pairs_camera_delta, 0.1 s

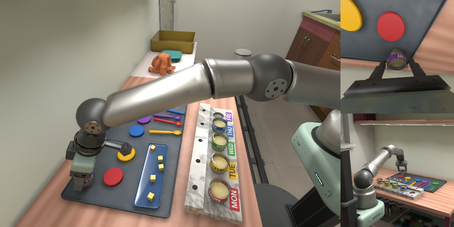R -249 170 484, -41 74 54, 13 63 -77, 67. Base. Camera 491, 1 -77 -63

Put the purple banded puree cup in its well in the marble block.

position x=+0 y=+0 z=+0 grip=-19
